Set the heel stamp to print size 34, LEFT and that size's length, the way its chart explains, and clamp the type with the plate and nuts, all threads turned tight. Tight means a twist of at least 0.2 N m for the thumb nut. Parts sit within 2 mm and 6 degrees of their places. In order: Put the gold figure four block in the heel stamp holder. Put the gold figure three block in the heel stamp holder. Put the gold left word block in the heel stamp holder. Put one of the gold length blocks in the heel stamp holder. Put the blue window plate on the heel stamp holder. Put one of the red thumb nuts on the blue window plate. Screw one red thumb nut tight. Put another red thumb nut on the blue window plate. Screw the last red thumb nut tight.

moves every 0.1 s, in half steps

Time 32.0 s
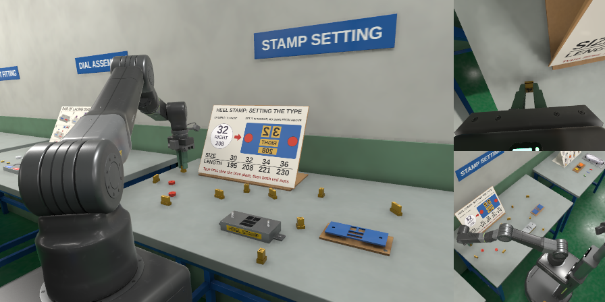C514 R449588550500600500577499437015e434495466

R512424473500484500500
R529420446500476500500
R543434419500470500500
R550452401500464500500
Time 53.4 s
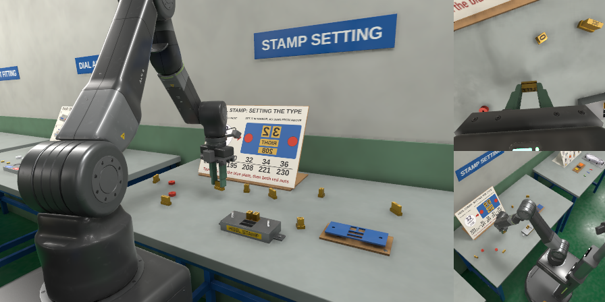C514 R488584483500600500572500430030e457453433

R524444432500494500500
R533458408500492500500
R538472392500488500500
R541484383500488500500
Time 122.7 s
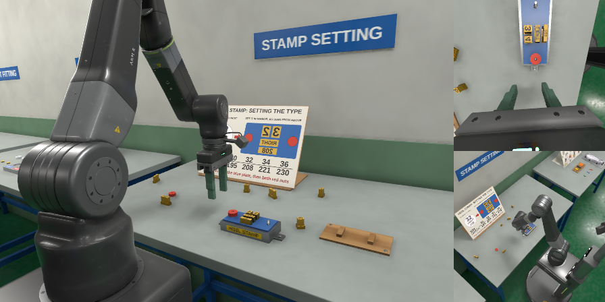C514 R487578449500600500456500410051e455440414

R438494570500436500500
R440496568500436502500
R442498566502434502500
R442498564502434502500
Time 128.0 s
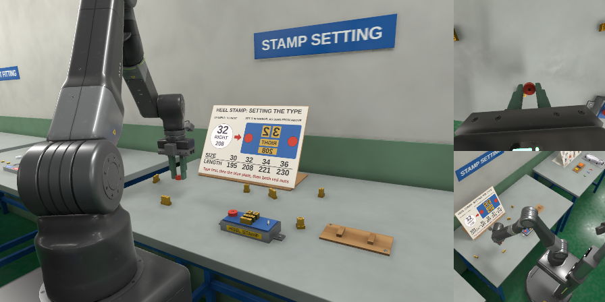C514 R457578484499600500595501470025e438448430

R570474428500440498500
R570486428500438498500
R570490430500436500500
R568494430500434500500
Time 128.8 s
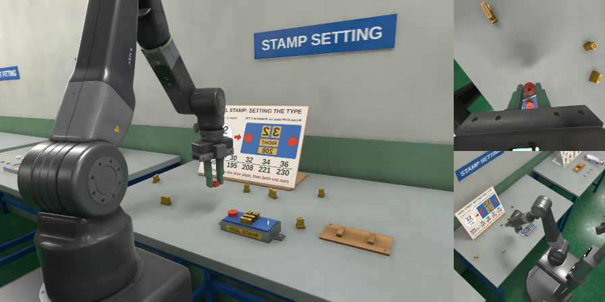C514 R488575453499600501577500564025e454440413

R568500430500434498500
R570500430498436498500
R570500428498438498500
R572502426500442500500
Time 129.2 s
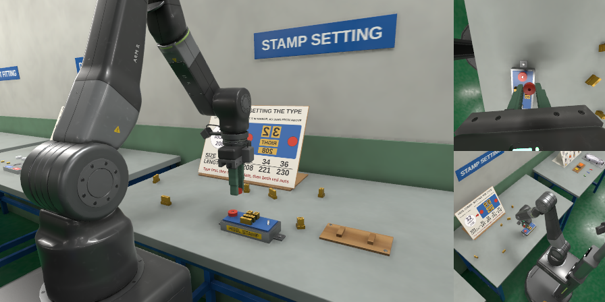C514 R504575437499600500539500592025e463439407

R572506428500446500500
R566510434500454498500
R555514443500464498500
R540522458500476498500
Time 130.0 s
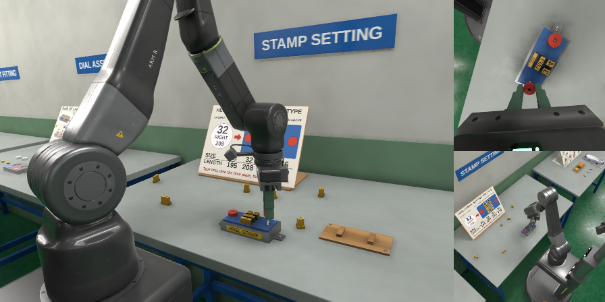C514 R520584421500600500503500600025e478443405

hold
hold
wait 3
R496500500
hold
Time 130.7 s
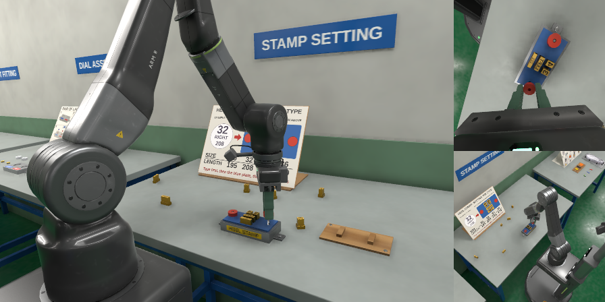C514 R519584422500600500503500600025e479444405

hold
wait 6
R498500500
R498504500
R498508500
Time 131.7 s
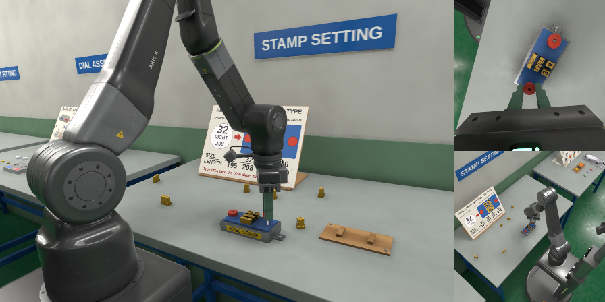C514 R519585422500600500503500600025e479444406

R498508500
R498506500
R498506498
R498508498
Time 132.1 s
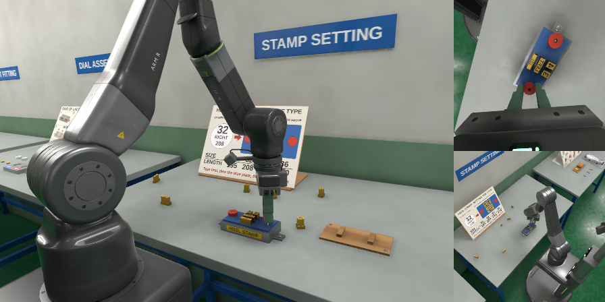C514 R519586422500600500503500600025e480445407

R498508498
R498506500
R498506500
R498504500
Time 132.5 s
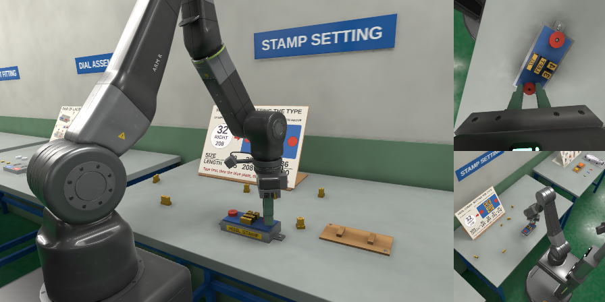C514 R519588422500600500503500600025e481446408

hold
hold
R498504500502530500500
R498504500500564500500
R498504500500586500500
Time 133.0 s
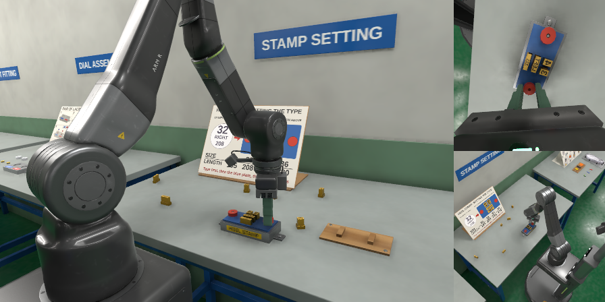C514 R519588422500600500526500597025e481446408

R498504500500602500500
R498504500500610500500
R498504500500610500500
R498504500500610500500
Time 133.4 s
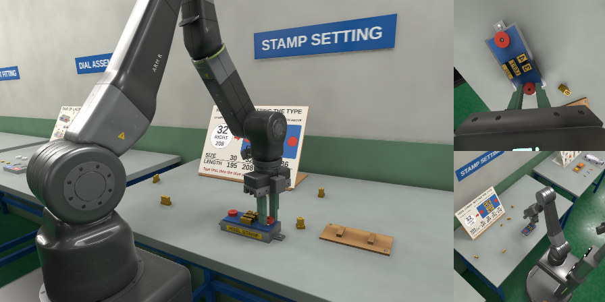C514 R519588422500600500587500549025e481446408

R498504500500610500500
R498504500500610500500
R498504500500610500500
R498504498500610500500
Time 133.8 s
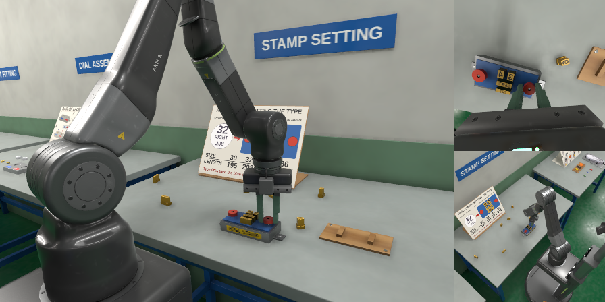C514 R520588422500600500595500468025e481446408

R498504498500610500500
R498504498500610500500
R498504498500610500500
R498504498500610500500
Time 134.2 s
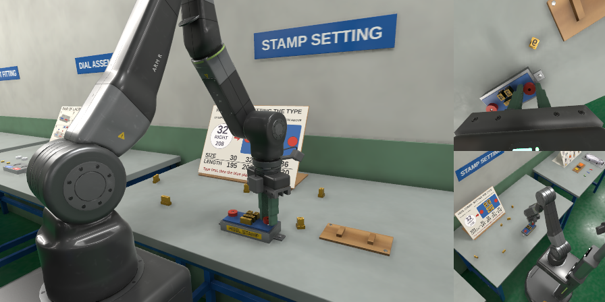C514 R520588422500600500540500408025e481446408

R498504498500610500500
R498504498500610502500
R498504498500612502500
R498504498500612500500
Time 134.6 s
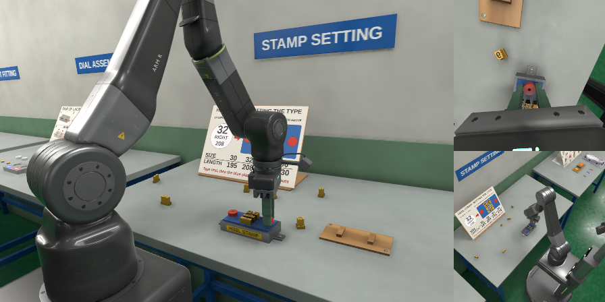C514 R520588422500600500459500409025e481446408

R498504498500610500500
R498504500500610500500
R498504500500610500500
R498504500500610500500
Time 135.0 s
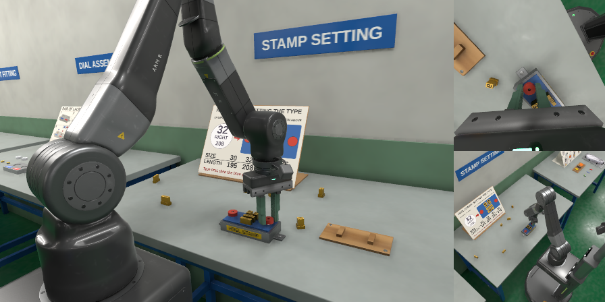C514 R520588422500600500405500470025e481446408

R498504500500608500500
R498504500500594500500
R498504500500574500510
R498504500500542500509
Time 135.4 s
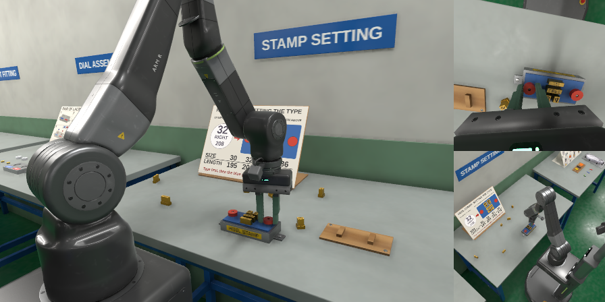C514 R520588422500600500408500538025e481446408

R498504500500510500500
R498504500500474500500
R498504500500442500500
R500502500500416500500
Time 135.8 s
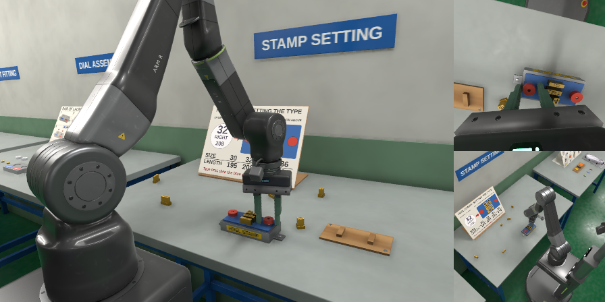C514 R519589422500600500403500522034e482447408

R500498500500400500500
R498498498500394500500
R498498498500392500500
R498498500500392500500
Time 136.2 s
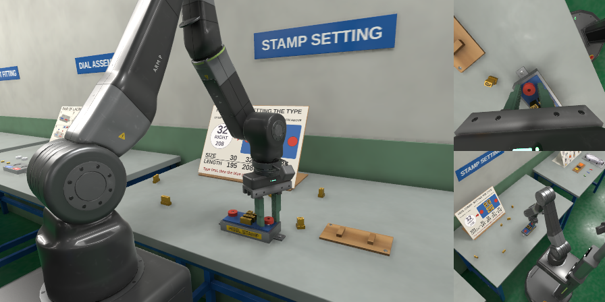C514 R519589422500600500416500446034e482447408

R500498500500392500500
R500498498500392500500
R498500498500392500500
R498500498500392500500
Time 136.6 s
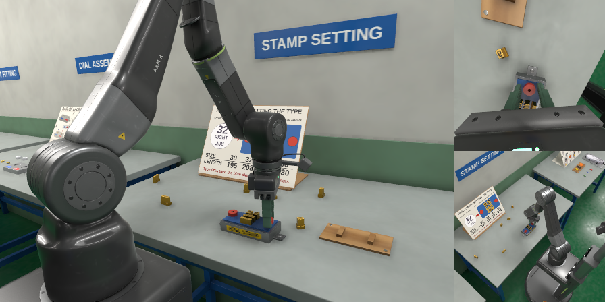C514 R520589422500600500483500401034e482447408

R498500500500392500500
R498498500500392500500
R498498500500392500500
R498498498500392500500
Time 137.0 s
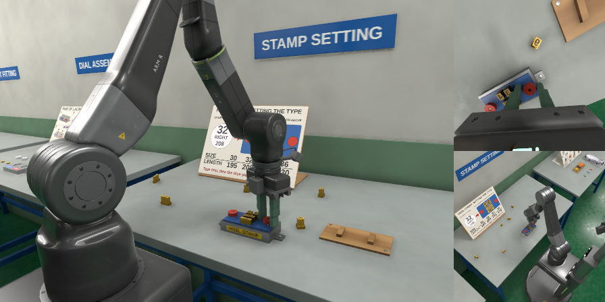C514 R520589422500600500561500421034e482447408

R498500498500392500500
R498500498500392500500
R500498500500392500500
R500498498500392500500
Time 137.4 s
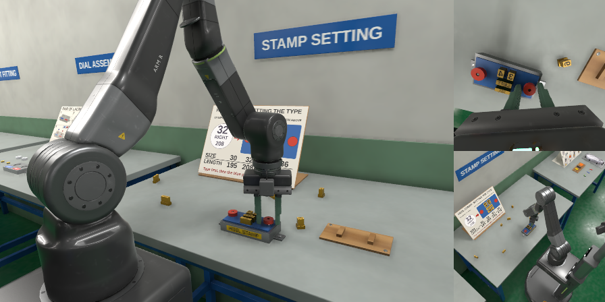C514 R519589422500600500598500482034e482447408

R498500498500392500500
R498500498500392500500
R498498500500392498500
R498498500500392498500
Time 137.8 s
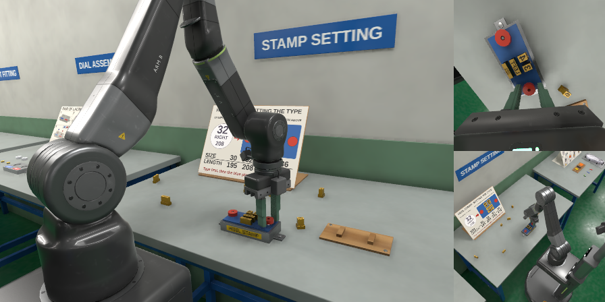C514 R520589422500600500573500568034e482447408

R498498498500396500500
R498500498500410500500
R498500498502428500466
R498498500500458500500
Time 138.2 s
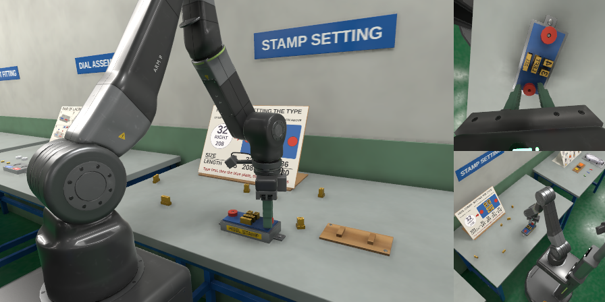C514 R519589422500600500513500599034e482447408

R500498500500486500500
hold
hold
hold
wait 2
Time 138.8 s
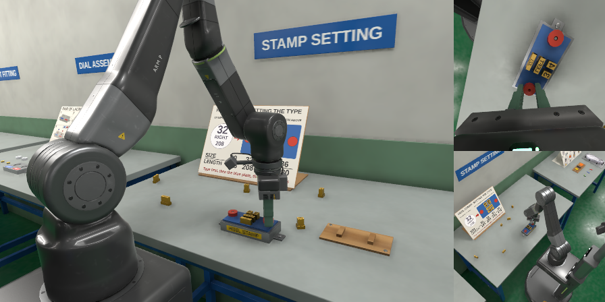C514 R519589422500600500506500600023e482447408

R498498500500530500500
R498498500500564500500
R498498500500586500500
R498498500500600500500
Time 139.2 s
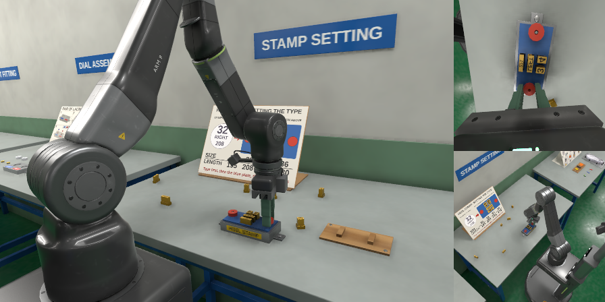C514 R520589422500600500546500589023e482447408

R498498498500606500500
R498500498500608500500
R498500498500608500500
R498500498500608500500
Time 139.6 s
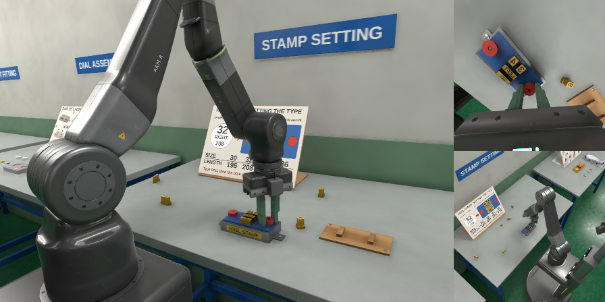C514 R520589422500600500596500527023e482447408

R498500498500608500500
R498500498500608500500
R498500498500608500500
R498500498500608500500
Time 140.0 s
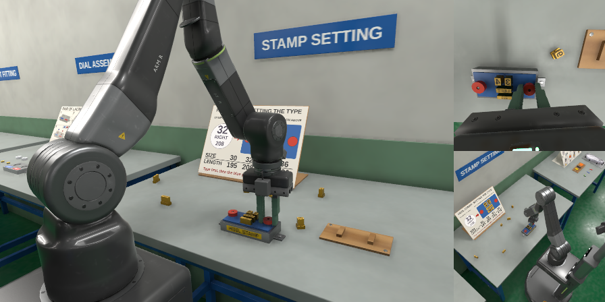C514 R520589422500600500585500447023e482447408

R498500498500608500500
R498500498500608500500
R498500500500608500500
R498500500500608500500
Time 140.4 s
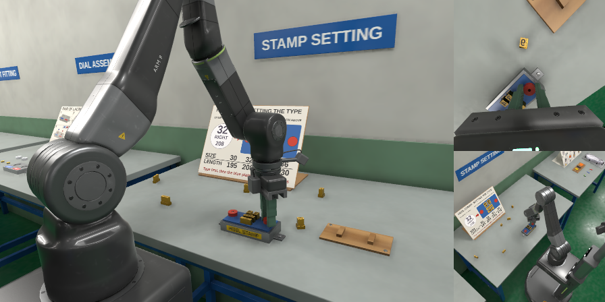C514 R520589422500600500518500402023e482447408

R498500500500608500500
R498500500500608500500
R498500500500608500500
R498500500502608500500
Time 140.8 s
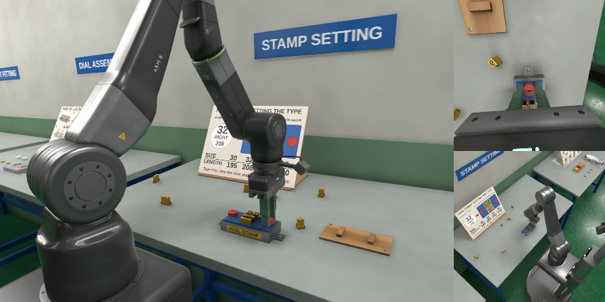C514 R520589422500600500439500421023e482447409

R498500500502608500500
R498500500500610500500
R498500500500610500500
R498500500502606500500
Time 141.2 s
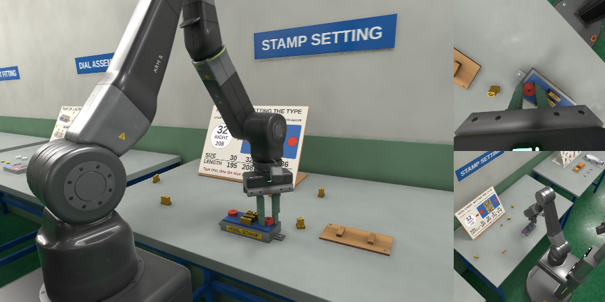C514 R520589422500600500400500492023e482447409

R498500500500592500500
R498500500500572500511
R498500500502540500500
R498500500500514500500
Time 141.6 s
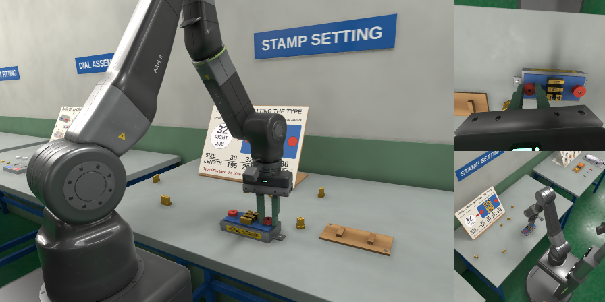C514 R520589422500600500410500544023e482447408

R498500500500502500500
hold
hold
R500498498500494500500
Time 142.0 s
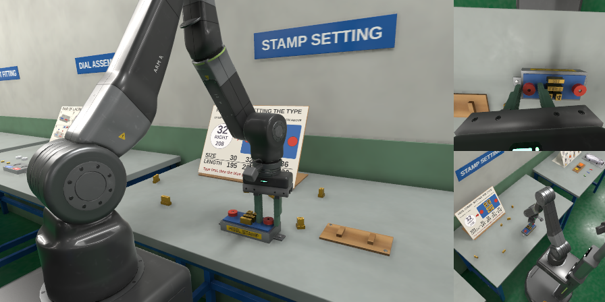C514 R519589422500600500411500545034e482447409

R498498498500468500500
R498498498500436500500
R498498500500410500500
R498500500500392500500
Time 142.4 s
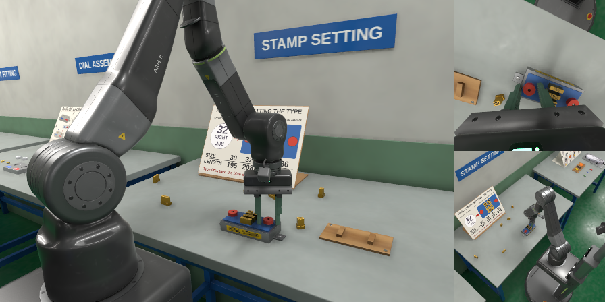C514 R520589422500600500400500502034e482447409

R498500498502384500500
R498498498502384500500
R500498498500384500500
R500498500500384500500
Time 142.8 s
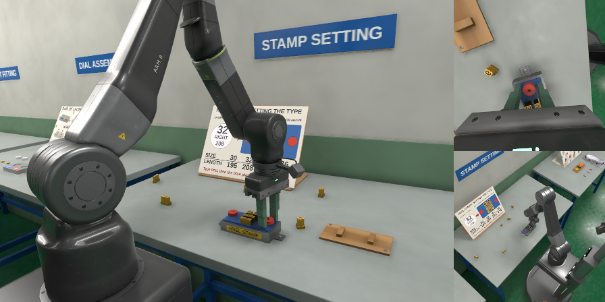C514 R520589422500600500436500424034e482447408

R498500500500384500500
R498500498500384500500
R498498498500384500500
R498498498500384500500
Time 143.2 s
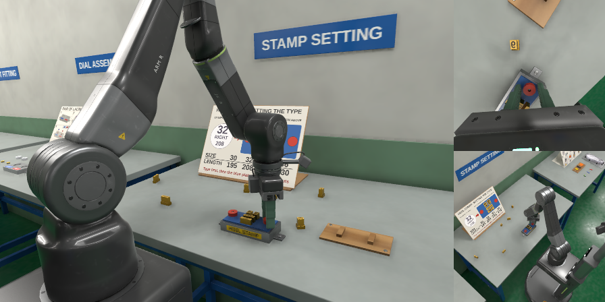C514 R520589422500600500519500402034e482447408

R498498500500384500500
R498500500500384500500
R498500498500384500500
R498498498500384500500
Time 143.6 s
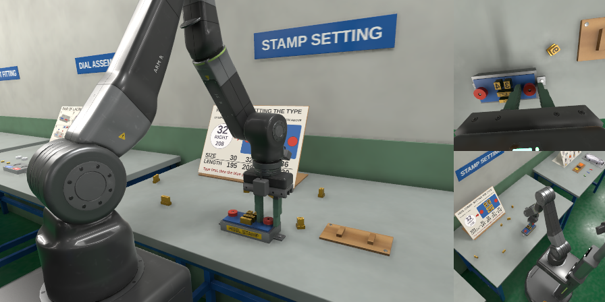C514 R520589422500600500588500453034e482447409

R498498498502384500500
R498498500502384500500
R500500498500384498500
R500500498500382498500
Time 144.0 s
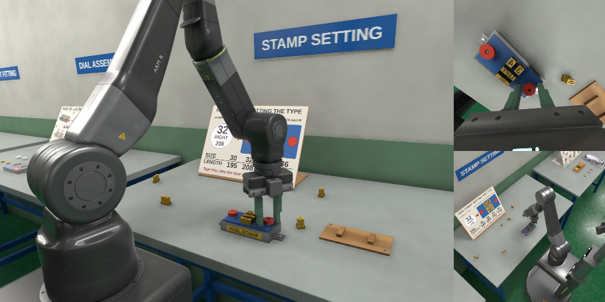C514 R520589422500600500592500539034e482447408

R498498500500384500500
R498498500500384500500
R498498498500384500500
R498500498500386500500
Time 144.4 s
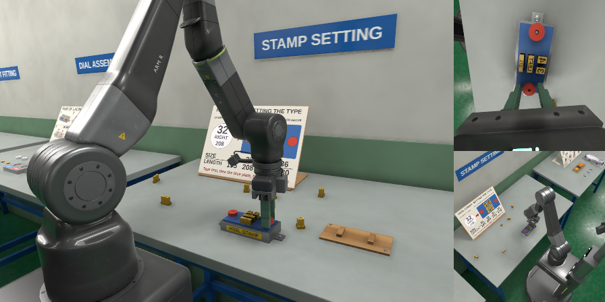C514 R519589422500600500527500596034e482447409

R500498500502400500500
R498498500502422500466
R498498498500456500500
hold
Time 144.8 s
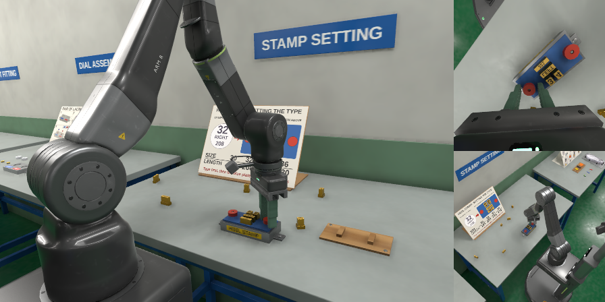C514 R520589422500600500469500595034e482447408

hold
hold
hold
hold
hold
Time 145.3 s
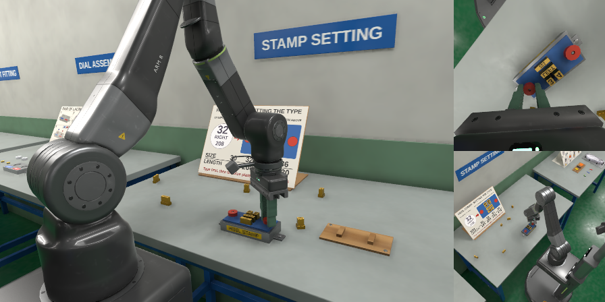C514 R520589422500600500469500595023e482447408

R498500500500532498500
R498500500500568498500
R498500500500592500500
R498500500500608500500
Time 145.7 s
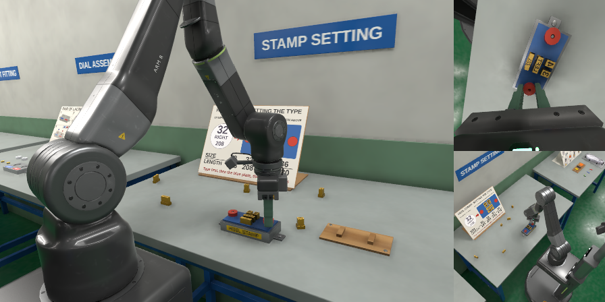C514 R520589422500600500523500597023e482447408

R498500500500616500500
R498500500500616500500
R498500500500616500500
R498500500500616500500
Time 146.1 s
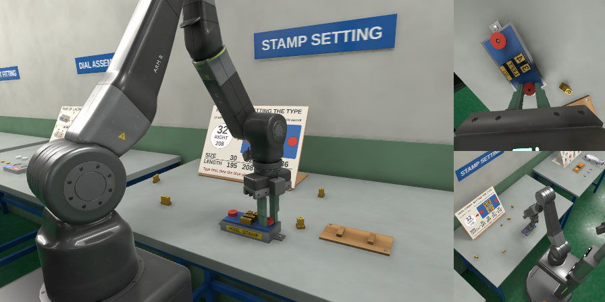C514 R520589422500600500590500543023e482447408

R498500500500616500500
R498500500500616500500
R498500500500618500500
R498500500500618500500
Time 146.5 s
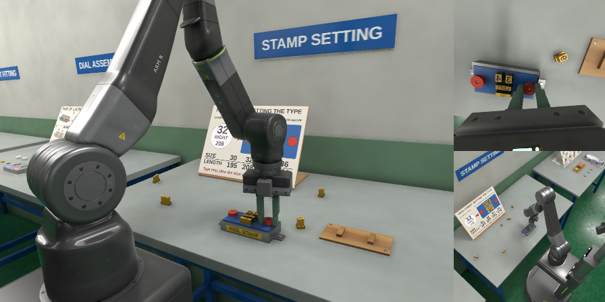C514 R520589422500600500590500457023e482447408

R498500500500616500500
R498500500500616500500
R498500500500616500500
R498500500500616500500
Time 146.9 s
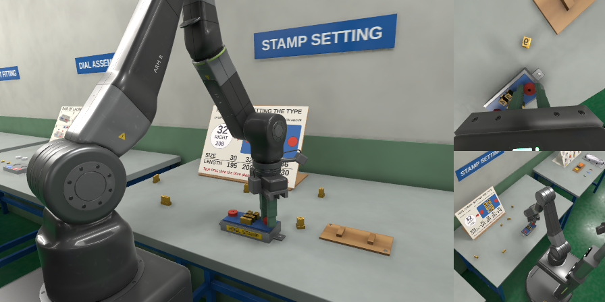C514 R520589422500600500523500403023e482447409

R498500500500616500500
R498500500500616500500
R498500500500618500500
R498500500500618500500
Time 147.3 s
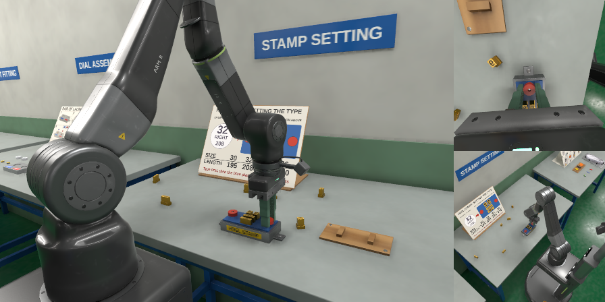C514 R520589422500600500438500421023e482447409

R498500500500616500500
R498500500500616500500
R498500498500616500500
R498500498500614500500
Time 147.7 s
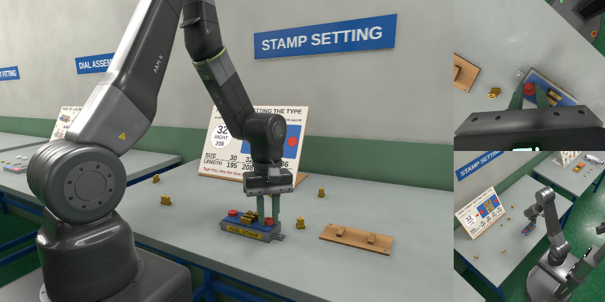C514 R520589422500600500400500498023e482447409

R498500500500600500500
R498500500500578500511
R498500500500544500500
hold
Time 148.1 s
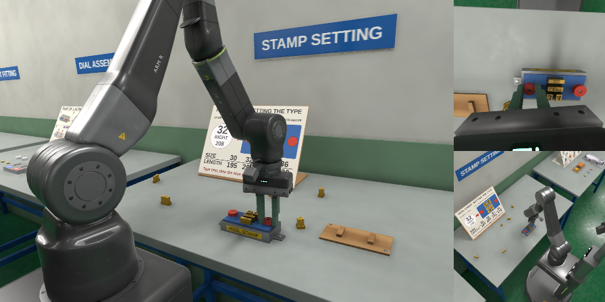C514 R520589422500600500411500545023e482447409

R498500498500502500500
hold
hold
R498498500500494500500
R498498500500468500500
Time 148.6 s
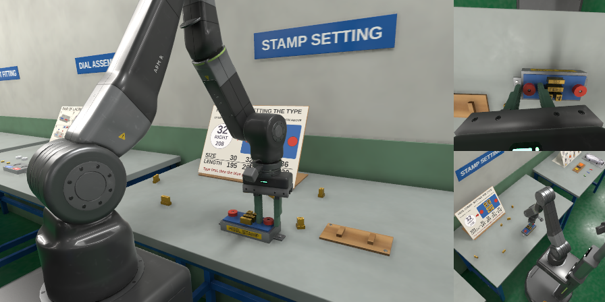C514 R519589422500600500410500543034e482447409

R498500500500436500500
R500500498500410500500
R500498498500392500500
R498498498500384500500
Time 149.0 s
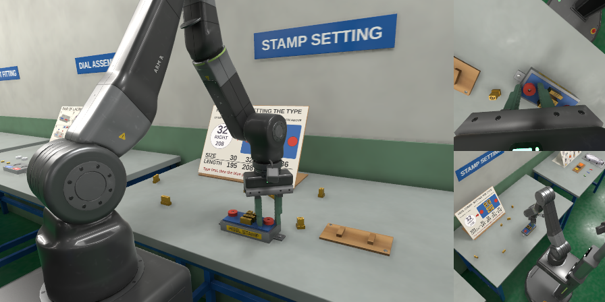C514 R520589422500600500402500480034e482447409

R498498500500384500500
R498500500500384500500
R498500498500384500500
R498498498500384500500
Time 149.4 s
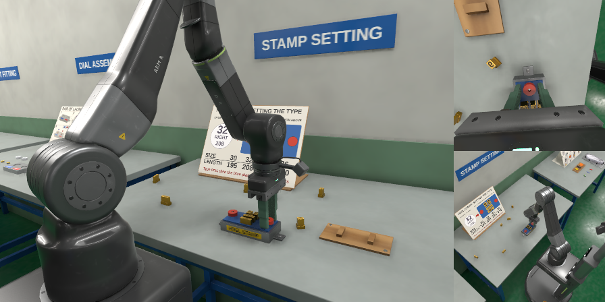C514 R519589422500600500454500411034e482447409

R500498498500384500500
R498498498500384500500
R498500500500384500500
R498500500500384500500
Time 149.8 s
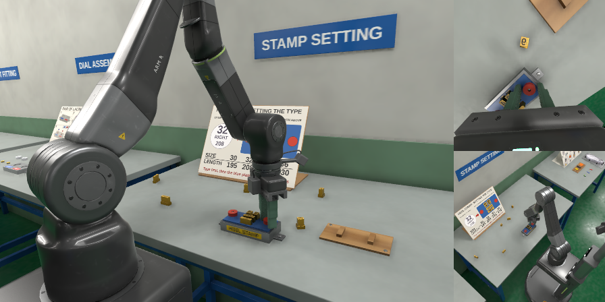C514 R519589422500600500540500408034e482447409

R498498500500384500500
R498498498500384500500
R500498498500384500500
R500500498500384500500
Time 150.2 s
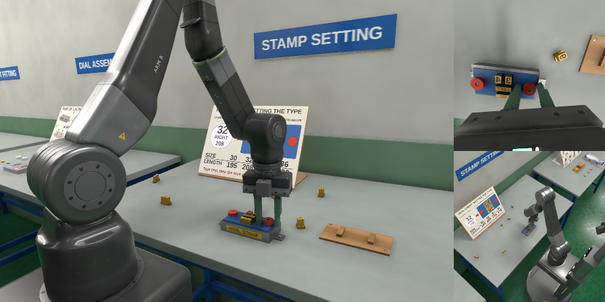C514 R520589422500600500596500474034e482447409

R498500500500384500500
R498498500500384500500
R498498498500382498500
R498498498500382498500
